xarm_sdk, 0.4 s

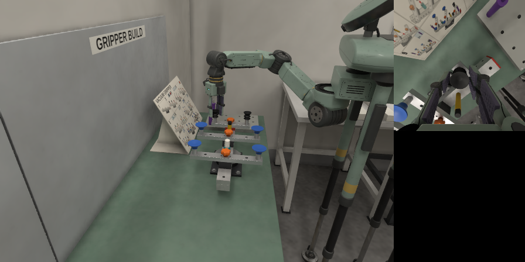R 700 22 178, 0 0 -100, -57 -82 0, 41. Base. Camera 389 1102 644, 31 -84 -45, -94 -35 -1
arm.set_servo_cartesian([699.9, 22.3, 178.4, -179.7, -0.2, -34.9])
arm.set_gripper_position(288)
base.move(0.0, 0.0, 0.0)

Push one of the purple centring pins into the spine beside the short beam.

arm.set_servo_cartesian([700.0, 22.3, 181.9, -180.1, -0.1, -34.9])
arm.set_gripper_position(336)
